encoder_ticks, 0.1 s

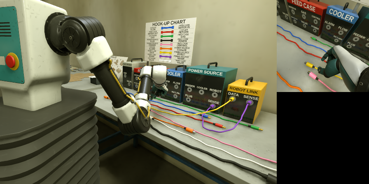R joints 14 24 114 28 -79 35, 519 -283 82, 12 37 -92, 96 -28 1, 13, tips 15 28 124, 15 67 125, 6 43 74, -10 40 66, -21 40 59. Torso joints 319. Base. Camera -379 -506 377, 90 32 -28, 35 -94 3
2210,2317,3341,2363,1145,2441,13,15,28,124,15,67,125,6,43,74,-10,40,66,-21,40,59,319,0,0,2048

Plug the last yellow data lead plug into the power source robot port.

2193,2310,3332,2360,1176,2460,12,15,27,124,16,67,125,6,43,74,-10,40,66,-22,40,58,319,0,0,2048
